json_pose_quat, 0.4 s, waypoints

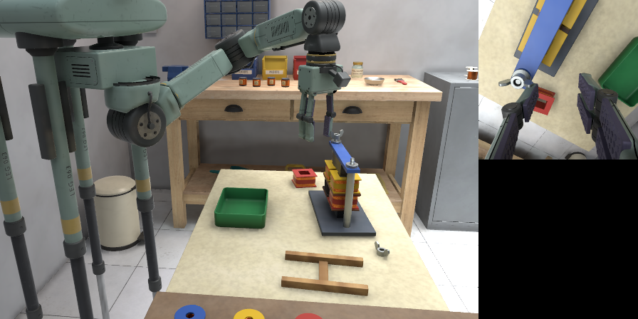R 649 123 180, 0 1 -100, -60 -80 -1, 48. Base. Camera 885 -758 429, -42 84 -33, 90 44 -1
{"arm": {"position": [0.649, 0.123, 0.180], "rotation": [0.003, -0.949, 0.314, 0.001], "gripper": 0.048}, "base": [0.000, 0.000, 0.000]}

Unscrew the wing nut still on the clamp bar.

{"arm": {"position": [0.687, 0.121, 0.180], "rotation": [0.000, -0.945, 0.327, 0.002]}}
